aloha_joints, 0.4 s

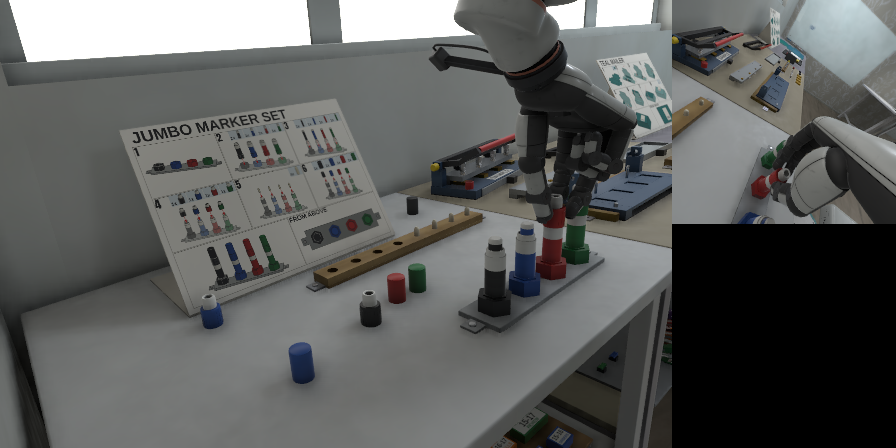R joints -24 -2 111 -67 103 85, 487 45 963, 1 0 -100, 8 -100 0, 17, tips 21 47 176, 34 84 178, 9 86 178, -14 61 79, -31 59 72. Torso joints 376. Base. Camera 60 553 1167, 87 -37 -32, -42 -90 -10
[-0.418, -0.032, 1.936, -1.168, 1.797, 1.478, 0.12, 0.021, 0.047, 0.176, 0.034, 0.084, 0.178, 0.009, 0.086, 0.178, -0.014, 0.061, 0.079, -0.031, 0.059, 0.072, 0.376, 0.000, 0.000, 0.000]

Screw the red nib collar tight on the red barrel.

[-0.287, 0.256, 1.597, -1.190, 2.383, 1.755, 0.02, 0.023, 0.066, 0.170, 0.032, 0.075, 0.175, 0.009, 0.077, 0.175, -0.015, 0.061, 0.079, -0.030, 0.059, 0.073, 0.376, 0.000, 0.000, 0.000]
